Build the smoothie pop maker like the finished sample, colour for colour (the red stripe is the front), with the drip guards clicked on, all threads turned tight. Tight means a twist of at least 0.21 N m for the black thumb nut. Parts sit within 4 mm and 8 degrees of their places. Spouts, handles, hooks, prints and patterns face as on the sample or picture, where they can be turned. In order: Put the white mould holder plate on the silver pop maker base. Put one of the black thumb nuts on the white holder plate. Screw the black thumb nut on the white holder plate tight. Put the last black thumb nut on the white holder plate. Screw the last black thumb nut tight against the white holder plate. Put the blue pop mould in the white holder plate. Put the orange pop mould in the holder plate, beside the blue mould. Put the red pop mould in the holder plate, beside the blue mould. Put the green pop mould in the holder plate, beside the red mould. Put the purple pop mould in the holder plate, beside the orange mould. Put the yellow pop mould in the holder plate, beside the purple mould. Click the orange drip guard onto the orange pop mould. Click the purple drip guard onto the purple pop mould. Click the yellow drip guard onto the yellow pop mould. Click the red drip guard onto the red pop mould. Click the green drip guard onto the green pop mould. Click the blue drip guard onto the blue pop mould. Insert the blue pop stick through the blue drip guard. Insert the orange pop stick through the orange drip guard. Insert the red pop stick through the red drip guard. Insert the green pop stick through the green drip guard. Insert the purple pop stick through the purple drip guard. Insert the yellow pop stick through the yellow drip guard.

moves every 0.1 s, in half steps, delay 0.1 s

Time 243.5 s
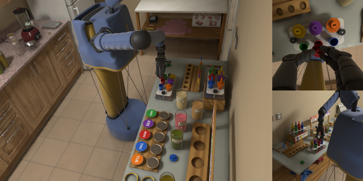C543 R521811626499600500447500415014t500481677i515516677m485518677e488671538

R510532498
R503522501
R501514502
R499506503
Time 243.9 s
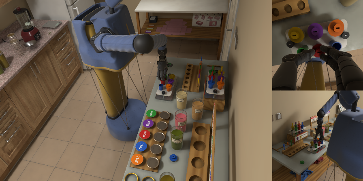C543 R522816625499600500447500415014t500481677i515516677m485518677e491676538

R499502503
hold
hold
R502502504499502498500
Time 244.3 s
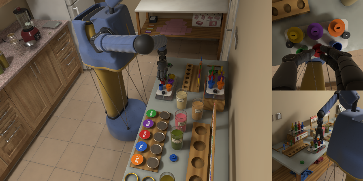C543 R522817625500600500447500415014t500481677i515516677m485518677e491676538

R502506504e503504501
R500512504500502500500
R500520504
R499526503
